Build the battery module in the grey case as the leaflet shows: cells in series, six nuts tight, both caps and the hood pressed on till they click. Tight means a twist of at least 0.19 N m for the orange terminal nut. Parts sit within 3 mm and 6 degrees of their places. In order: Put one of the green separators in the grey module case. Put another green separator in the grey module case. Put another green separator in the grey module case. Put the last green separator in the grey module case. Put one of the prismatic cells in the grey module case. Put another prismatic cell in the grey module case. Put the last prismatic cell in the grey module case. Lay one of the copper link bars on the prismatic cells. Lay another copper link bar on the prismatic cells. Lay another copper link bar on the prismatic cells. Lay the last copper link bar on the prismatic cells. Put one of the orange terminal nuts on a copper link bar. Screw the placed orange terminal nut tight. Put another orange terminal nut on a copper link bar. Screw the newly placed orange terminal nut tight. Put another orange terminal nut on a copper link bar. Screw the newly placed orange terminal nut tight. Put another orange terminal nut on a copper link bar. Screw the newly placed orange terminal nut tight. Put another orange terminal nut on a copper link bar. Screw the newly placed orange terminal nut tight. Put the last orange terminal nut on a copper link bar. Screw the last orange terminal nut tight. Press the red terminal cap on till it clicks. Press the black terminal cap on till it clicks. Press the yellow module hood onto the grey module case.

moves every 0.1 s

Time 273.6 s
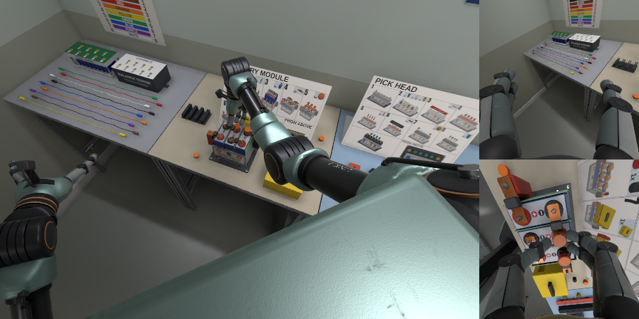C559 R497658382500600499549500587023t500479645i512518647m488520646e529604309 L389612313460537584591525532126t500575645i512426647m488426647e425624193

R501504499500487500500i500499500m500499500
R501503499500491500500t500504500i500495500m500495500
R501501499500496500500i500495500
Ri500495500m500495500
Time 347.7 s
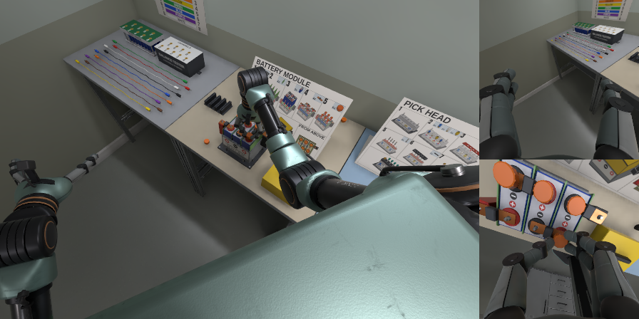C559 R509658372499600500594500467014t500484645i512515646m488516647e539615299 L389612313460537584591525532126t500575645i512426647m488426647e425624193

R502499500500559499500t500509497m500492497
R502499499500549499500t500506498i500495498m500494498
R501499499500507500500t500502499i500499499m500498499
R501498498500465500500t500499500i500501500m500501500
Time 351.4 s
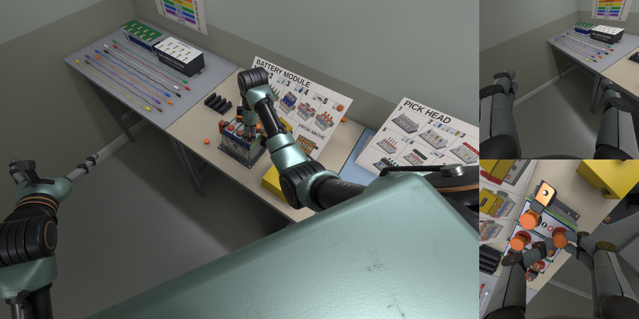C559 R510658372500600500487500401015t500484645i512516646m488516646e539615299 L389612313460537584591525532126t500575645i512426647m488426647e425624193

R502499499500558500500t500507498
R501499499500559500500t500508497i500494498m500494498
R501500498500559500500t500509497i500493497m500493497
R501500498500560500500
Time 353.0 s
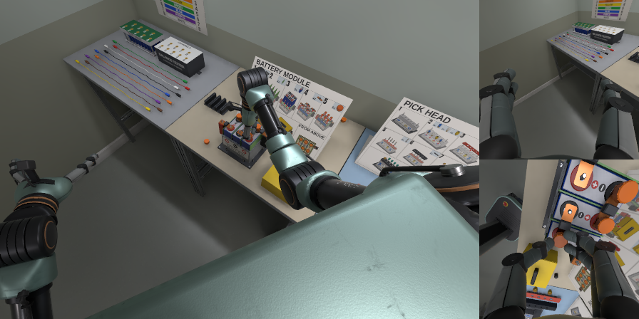C559 R509658371500600500538500593014t500484645i512515646m488515646e538615299 L388612313460537584591525532126t500575645i512426647m488426647e425624193

R500500500500560500500
R500500500501560500500
R501500500501559500500
R501500500500559500500
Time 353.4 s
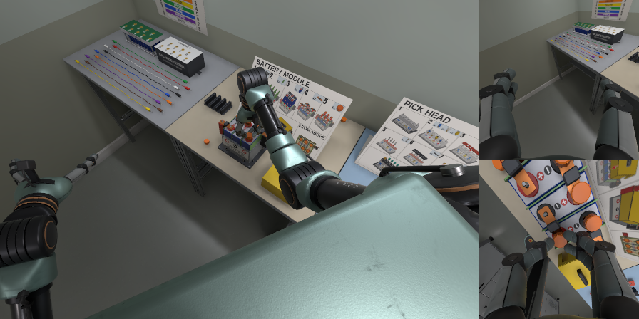C559 R509658371500600500595500531014t500484645i512515646m488515646e538615299 L389612313460537584591525532126t500575645i512426647m488426647e425624193

R501500500500559500500
R501500500500560500500
R501500500500560500500
R501499500500560500500
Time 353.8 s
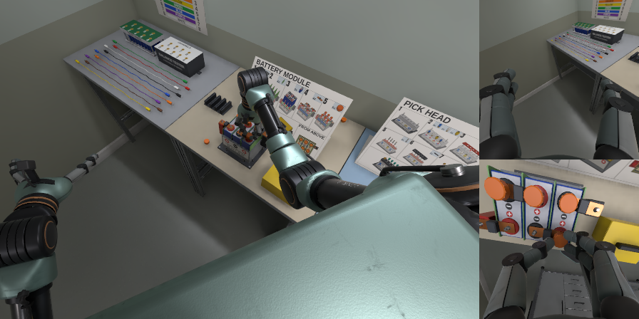C559 R509658372500600500586500449014t500484645i512515646m488515646e539615299 L389612313460537584591525532126t500575645i512426647m488426647e425624193

R501499499500534500500t500504499i500497499m500497499
R501499499500489500500t500499500i500499500m500499500
R501498499500455500500t500498500i500502500m500502500
R500497499500443500500t500498500i500503500m500503500
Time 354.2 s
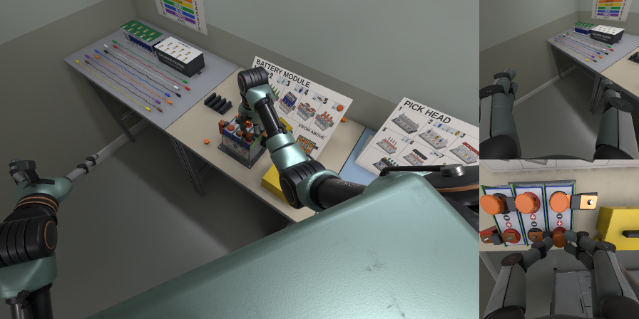C559 R509658372500600500586500449017t500482645i512516647m488515646e539615299 L389612313460537584591525532126t500575645i512426647m488426647e425624193

R500496498500440500500t500497500i500504500m500504500
R500497498500441500500i500503500
R501499498500441500500i500502500
R501499498500440500500t500499500i500502500m500502500
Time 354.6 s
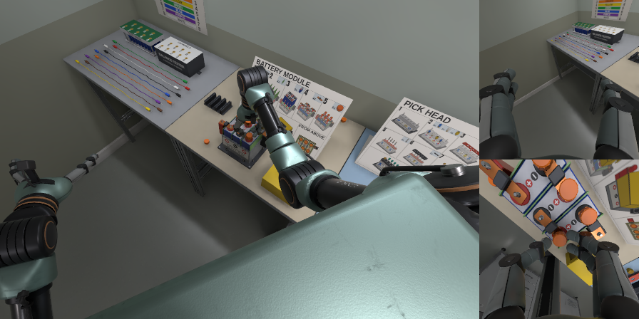C559 R509657371500600500595500532023t500479645i512519646m488519646e538615299 L389612313460537584591525532126t500575645i512426647m488426647e425624193

R501499498500441501500t500499500
R501499499500440501500
R501499499500440500500
R502499499500441500500
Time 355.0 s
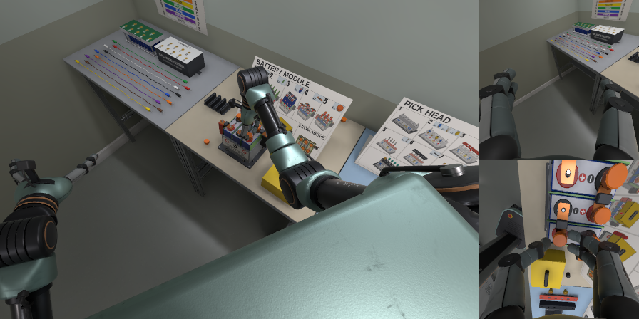C559 R509657371500600500538500593025t500479645i512521647m488520646e538615299 L389612313460537584591525532126t500575645i512426647m488426647e425624193

R501499499500441500500
R501499499500441500500
R501499499500441501500
R502499499500442501500
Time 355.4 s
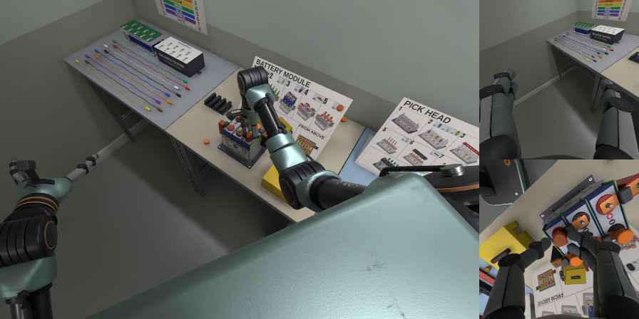C559 R510657371500600500455500589025t500479645i512521647m488521646e539615299 L389612313460537584591525532126t500575645i512426647m488426647e425624193

R502499500500441500500
R501499500500441500500
R501499500500441500500
R501499500500441500500
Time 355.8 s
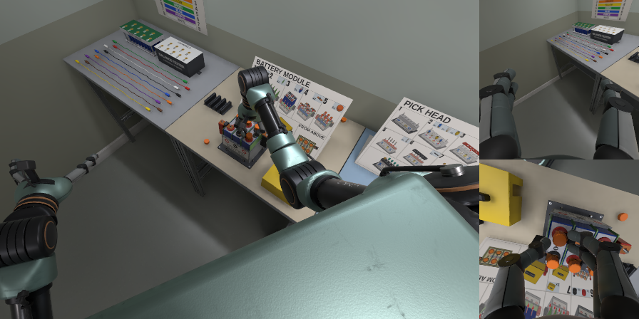C559 R510657371500600500403500526025t500479645i512521647m488521646e539615299 L389612313460537584591525532126t500575645i512426647m488426647e425624193

R501499500500440500500
R500499500500442500500
R500499500500440500500
R500499499500441500500
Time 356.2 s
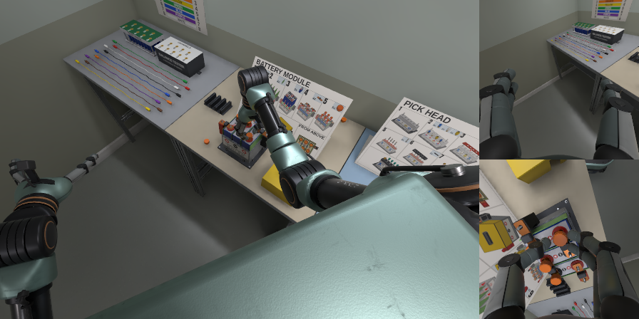C559 R510657372500600500418500443025t500479645i512521647m488521646e539615299 L389612313460537584591525532126t500575645i512426647m488426647e425624193

R500501499500441501500
R500502499500442501500t500505500i500495500m500496500
R500502499500440500500
R500501499500449500500t500505500i500495500m500496500
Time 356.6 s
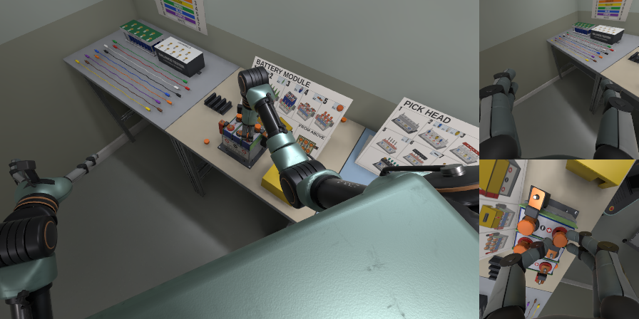C559 R509658372500600500488500401019t500482645i512518647m488518646e539615299 L389612313460537584591525532126t500575645i512426647m488426647e425624193

R500499499500469500500t500501500i500495500m500496500
Ri500499500m500496500
Rt500503499i500498499m500499500
Rt500508497i500496498m500497499
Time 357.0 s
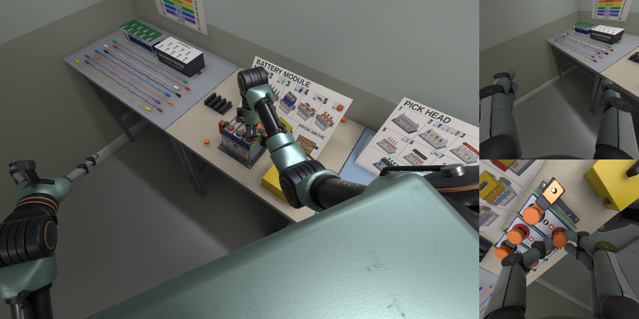C559 R509658372500600500516500401017t500482646i512516647m488516647e539615299 L389612313460537584591525532126t500575645i512426647m488426647e425624193

R501500499501507500500t500511496i500493497m500495498
R501500499500528500500m500494497
R501499499500548500500i500493498
R502499499500558500500m500494498
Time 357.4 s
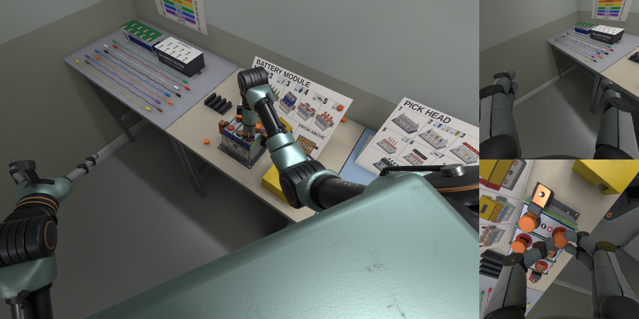C559 R509658372500600500479500402014t500484645i512515646m488515646e539615299 L388612313460537584591525532126t500575645i512426647m488426647e425624193

R501500498500559500500t500509497
R501500498500560500500t500505498i500496498m500497499
R501500498500559500500
R501500498500560500500
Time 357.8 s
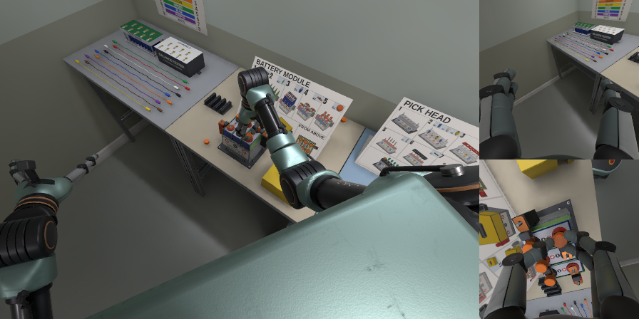C559 R510658372500600500413500451014t500484645i512515646m488515646e539615299 L388612313460537584591525532126t500575645i512426647m488426647e425624193

R501499498500560500500
R500499498500559500500i500497499m500498499
R500500499500560500500
R500500499500558500500
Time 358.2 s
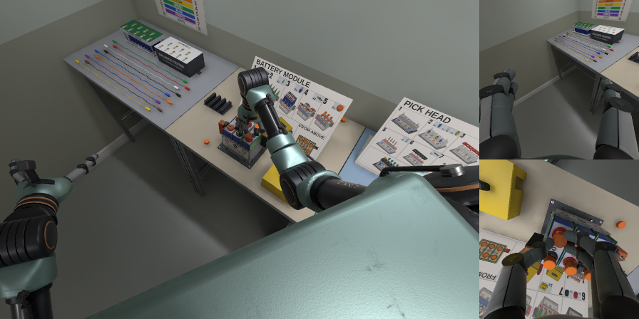C559 R510658371500600500406500534015t500484645i512515646m488515646e539615299 L388612313460537584591525532126t500575645i512426647m488426647e425624193

R500499499500559500500
R500499499500559500500
R500499499500560500500
R500499499501560500500
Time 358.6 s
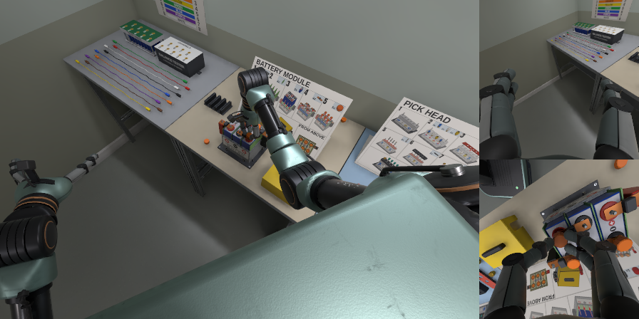C559 R510658371500600499463501593015t500484645i512515646m488516646e539615299 L388612313460537584591525532126t500575645i512426647m488426647e425624193

R500500499501560500500
R500500500500559500500
R500499500500560500500
R500499500500560500500
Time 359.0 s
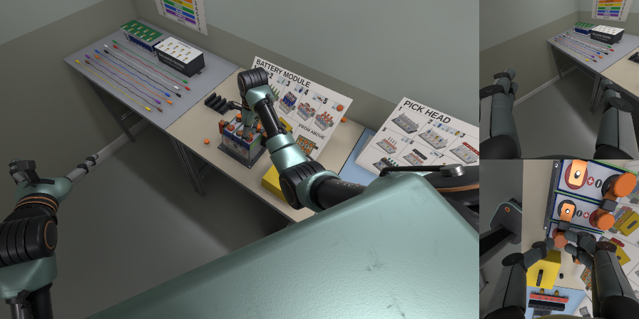C559 R509658371500600500546500589015t500484645i512515646m488516646e539615299 L389612313460537584591525532126t500575645i512426647m488426647e425624193

R500500500500560500500
R501500500500560500500
R501499500500560500500
R501499500500559500500
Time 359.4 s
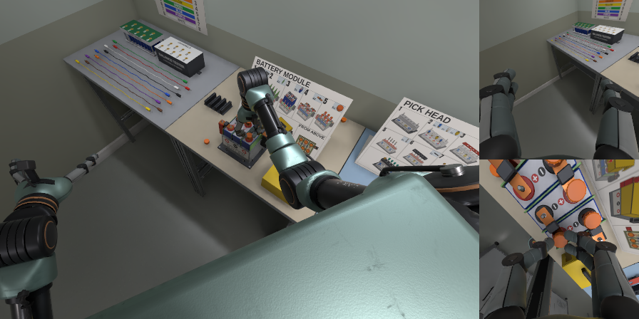C559 R509658371500600500597500523015t500484645i512515646m488516646e539615299 L389612313460537584591525532126t500575645i512426647m488426647e425624193

R501500500500559500500
R501500500500559499500
R502499500500559499500
R502499499500554500500t500504499i500497500
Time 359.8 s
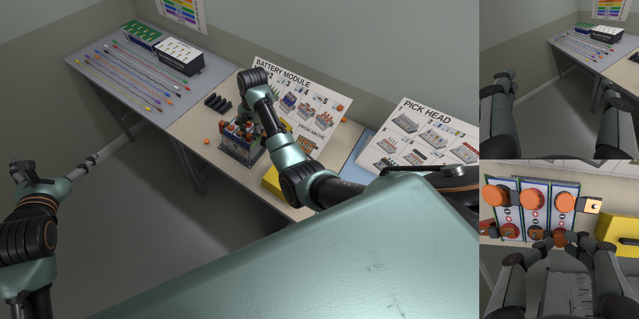C559 R509658372500600500581500442014t500484645i512515646m488516646e538615299 L389612313460537584591525532126t500575645i512426647m488426647e425624193

R501499499500516500500t500501500i500499500m500499500
R501499499500472500500t500499500i500501500m500501500
R500497498500447500500t500498500i500502500m500502500
R500496498500441500500t500497500i500503500m500504500
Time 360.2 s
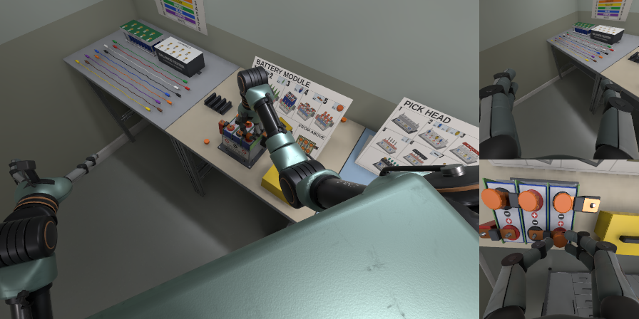C559 R509658372500600500590500457017t500483645i512516646m488516646e538615299 L389612313460537584591525532126t500575645i512426647m488426647e425624193

R500497498500440500500i500503500m500503500
R501498498500441501500t500497500
R501499498500441501500i500502500m500501501
R501499499500440500500t500498500m500501501
